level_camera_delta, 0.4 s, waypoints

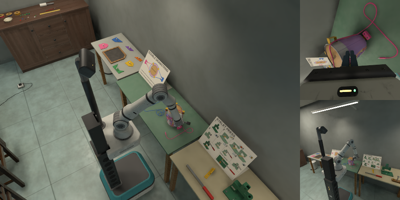R 218 1546 1117, 10 75 65, -18 66 -73, 3. Base. Camera 1718, -1 76 66, 100 2 0

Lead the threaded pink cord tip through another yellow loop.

R544477485463488523497 B500500500
